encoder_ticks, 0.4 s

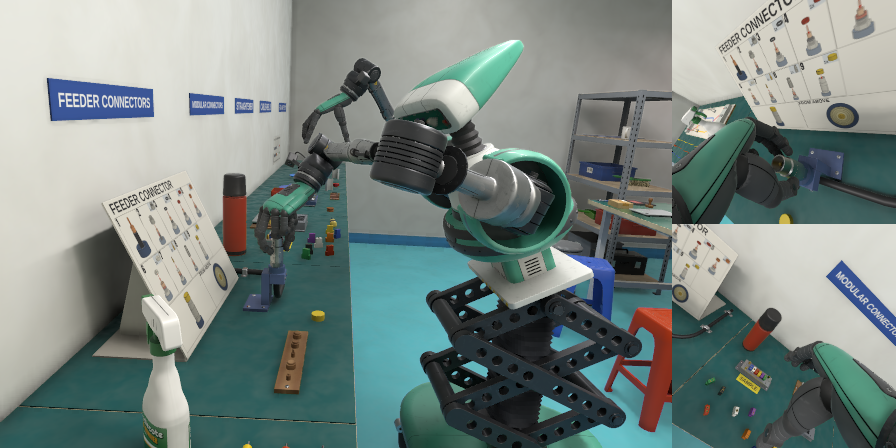R joints 148 81 -73 120 -84 101 -140, 465 -305 988, -1 1 -100, 100 0 -1, 96, tips 15 -12 123, 21 106 124, 4 106 125, -13 107 122, -28 104 102. L joints 137 35 -101 114 71 -100 111, 575 109 795, 2 2 -100, -80 -60 -3, 28, tips 15 -25 124, 24 -68 125, 7 -68 126, -10 -41 66, -22 -39 59. Torso joints 46. Camera 519 1041 1075, -7 -97 -24, -100 6 5
3728,2969,1222,3419,1094,3199,459,96,15,-12,123,21,106,124,4,106,125,-13,107,122,-28,104,102,3605,2446,895,3340,2854,912,3317,28,15,-25,124,24,-68,125,7,-68,126,-10,-41,66,-22,-39,59,46

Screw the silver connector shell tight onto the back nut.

3729,2968,1222,3419,1094,3200,460,96,15,-12,123,21,106,124,4,106,125,-13,107,122,-28,104,102,3600,2518,904,3392,2815,1013,3146,11,16,-42,120,23,-59,123,6,-58,123,-10,-41,65,-21,-39,59,46
